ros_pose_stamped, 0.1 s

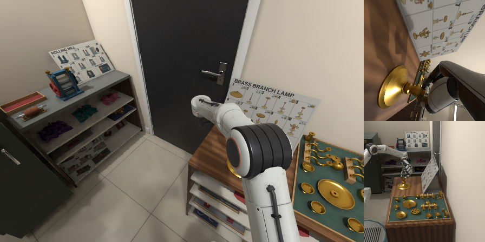R 543 185 889, -47 -73 -50, 84 -54 0, 9, tips 24 45 176, 22 85 177, 9 64 89, -15 61 79, -31 59 72. Base. Camera 13 203 1459, 63 40 -67, 53 -85 0
pose: {position: {x: 0.5431, y: 0.1846, z: 0.8887}, orientation: {x: 0.762, y: 0.414, z: -0.438, w: 0.238}}
gripper: {position: 0.0088}
thumb: {thumb_x: 0.0237, thumb_y: 0.0446, thumb_z: 0.1763}
index: {index_x: 0.0225, index_y: 0.0849, index_z: 0.1775}
middle: {middle_x: 0.0093, middle_y: 0.0644, middle_z: 0.0890}
ring: {ring_x: -0.0147, ring_y: 0.0606, ring_z: 0.0794}
little: {little_x: -0.0311, little_y: 0.0592, little_z: 0.0725}
base: {forward: 0.0000, left: 0.0000, turn_left: 0.000}

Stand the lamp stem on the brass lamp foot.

pose: {position: {x: 0.5445, y: 0.1835, z: 0.8900}, orientation: {x: 0.774, y: 0.383, z: -0.450, w: 0.227}}
gripper: {position: 0.0000}
thumb: {thumb_x: 0.0232, thumb_y: 0.0464, thumb_z: 0.1759}
index: {index_x: 0.0226, index_y: 0.0844, index_z: 0.1769}
middle: {middle_x: 0.0092, middle_y: 0.0640, middle_z: 0.0890}
ring: {ring_x: -0.0143, ring_y: 0.0605, ring_z: 0.0793}
little: {little_x: -0.0302, little_y: 0.0589, little_z: 0.0731}
